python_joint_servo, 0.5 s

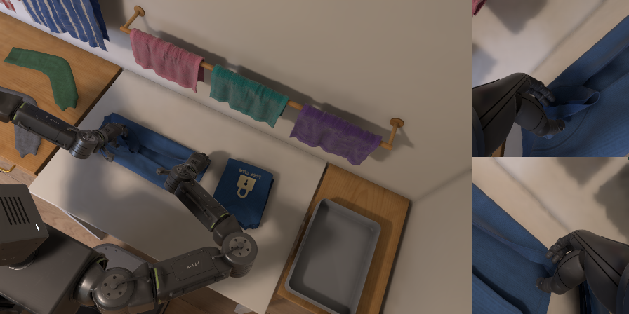R joints 78 50 -96 117 29 -68 83, 540 -156 831, 16 0 -99, 99 0 16, 35, tips 12 16 104, 18 63 105, 3 63 105, -11 63 102, -23 65 92. L joints 104 41 -126 124 32 -65 106, 504 129 840, 15 0 -99, -99 1 -15, 33, tips 13 -16 105, 18 -62 106, 3 -63 106, -11 -63 102, -24 -65 92. Torso joints 640. Base. Camera 107 -426 1999, 41 12 -90, 44 -90 8
right.servo_j([1.355, 0.864, -1.676, 2.040, 0.506, -1.188, 1.448])
right.gripper.move(0.035)
right.move_thumb(0.012, 0.016, 0.104)
right.move_index(0.018, 0.063, 0.105)
right.move_middle(0.003, 0.063, 0.105)
right.move_ring(-0.011, 0.063, 0.102)
right.move_little(-0.023, 0.065, 0.092)
left.servo_j([1.807, 0.708, -2.201, 2.170, 0.550, -1.139, 1.853])
left.gripper.move(0.033)
left.move_thumb(0.013, -0.016, 0.105)
left.move_index(0.018, -0.062, 0.106)
left.move_middle(0.003, -0.063, 0.106)
left.move_ring(-0.011, -0.063, 0.102)
left.move_little(-0.024, -0.065, 0.092)
torso.move(0.640)
base.move(0.000, 0.000, 0.000)

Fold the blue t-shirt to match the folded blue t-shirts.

right.servo_j([1.392, 0.894, -1.694, 2.127, 0.618, -1.247, 1.443])
right.gripper.move(0.039)
right.move_thumb(0.012, 0.014, 0.104)
right.move_index(0.018, 0.065, 0.105)
right.move_middle(0.003, 0.065, 0.105)
right.move_ring(-0.011, 0.065, 0.102)
right.move_little(-0.023, 0.067, 0.092)
left.servo_j([1.841, 0.729, -2.194, 2.233, 0.672, -1.154, 1.813])
left.gripper.move(0.039)
left.move_thumb(0.013, -0.013, 0.105)
left.move_index(0.018, -0.066, 0.106)
left.move_middle(0.003, -0.065, 0.106)
left.move_ring(-0.010, -0.065, 0.102)
left.move_little(-0.023, -0.067, 0.092)
